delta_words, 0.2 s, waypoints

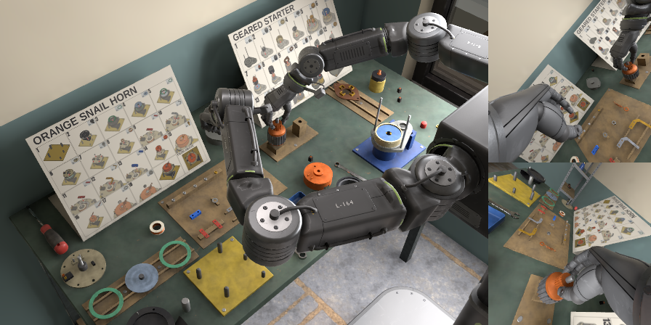R 83 1054 1100, 1 100 0, -93 0 -36, 20, tips 13 22 105, 20 55 106, 5 55 106, -8 33 50, -18 33 45. L -59 893 890, 0 100 0, 44 0 -90, 14, tips 13 -21 104, 13 -58 106, 5 -37 62, -8 -34 55, -18 -33 49. Base. Camera 1164, -1 74 67, 100 1 0

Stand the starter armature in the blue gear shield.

R right 1 up 104 tipaway 0 close 15t503524491i498487495m499488494r500500499l500500499 L up 1 near 1 open 1t500500500i500499500m500500499r500500499l500500499 B500500500
